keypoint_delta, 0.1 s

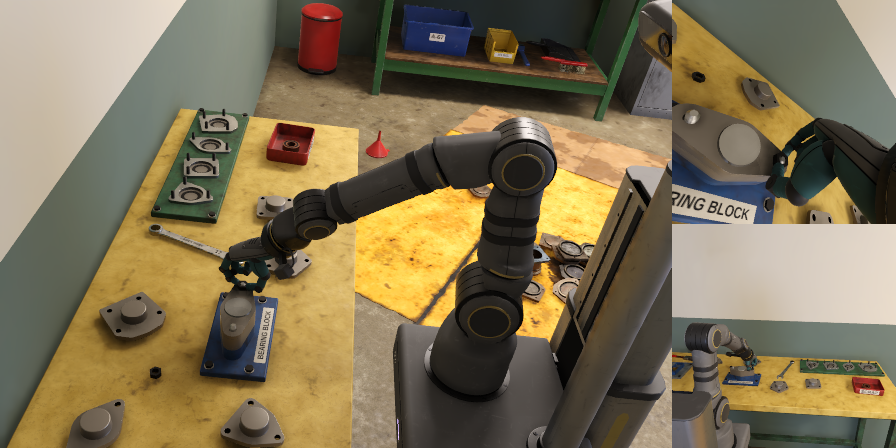R -76 771 869, -2 100 1, -93 -2 37, 6, tips 15 26 90, 15 51 92, 6 37 53. Base. Camera 836, 6 58 81, 99 -11 0

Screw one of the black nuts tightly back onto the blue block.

R501500497491501499509500507t501515492i504483490m500500500 B500500500
